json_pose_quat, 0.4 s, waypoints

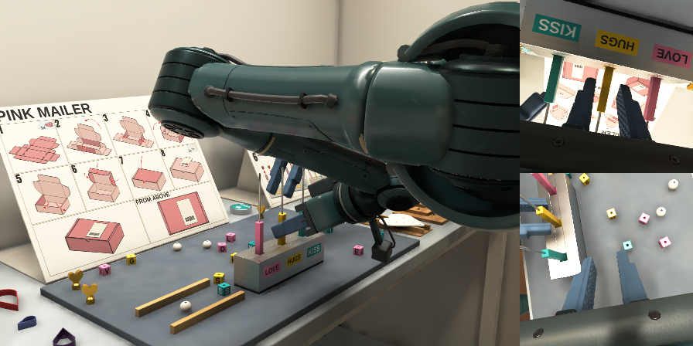R 493 -77 124, -1 56 -83, 100 1 0, 25. L 411 11 91, 87 1 -49, -1 100 0, 25. Base. Camera -101 686 370, 63 -75 -22, -76 -65 1
{"right": {"position": [0.493, -0.077, 0.124], "rotation": [0.208, -0.674, -0.679, -0.205], "gripper": 0.025}, "left": {"position": [0.411, 0.011, 0.091], "rotation": [0.505, -0.005, 0.863, 0.002], "gripper": 0.025}, "base": [0.000, 0.000, 0.000]}

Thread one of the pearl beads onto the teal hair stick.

{"right": {"position": [0.504, -0.069, 0.118], "rotation": [0.187, -0.695, -0.665, -0.196]}, "left": {"position": [0.393, 0.021, 0.095], "rotation": [0.487, -0.005, 0.873, 0.002]}}
